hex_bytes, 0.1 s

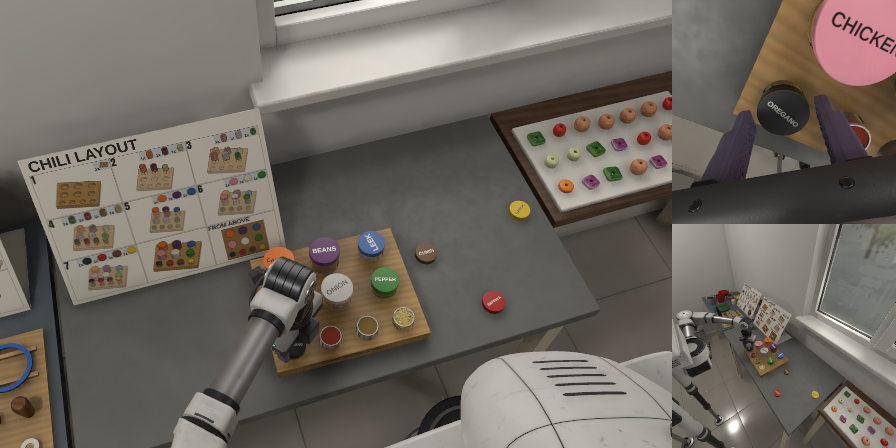R -46 1100 458, 0 100 0, 55 0 84, 52. Base. Camera 1165, 2 84 54, 100 -3 0

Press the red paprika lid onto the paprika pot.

78288D79E800800800810800800800
